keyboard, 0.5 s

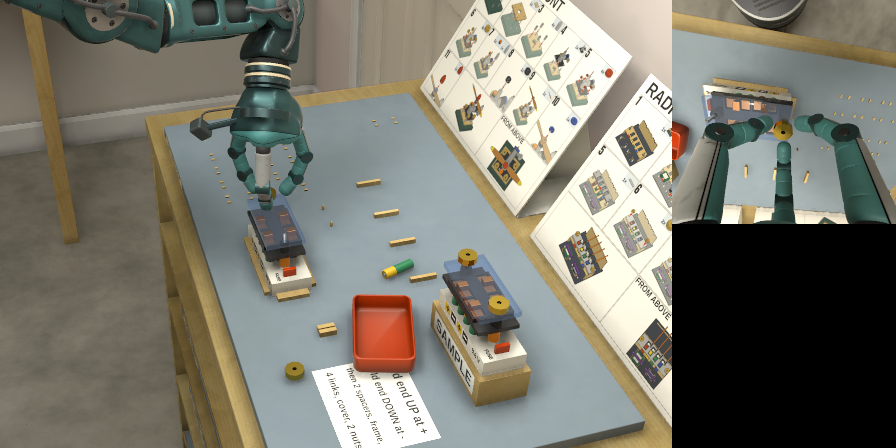R -76 797 1124, 0 100 1, 7 -1 100, 31, tips 0 -24 153, 20 12 153, -21 12 153. Base. Camera 1737, 1 61 80, 100 -2 0

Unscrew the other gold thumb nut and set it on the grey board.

> s1 e1 x11 thumb 0 8 0 index -7 -3 0 middle 5 -3 0
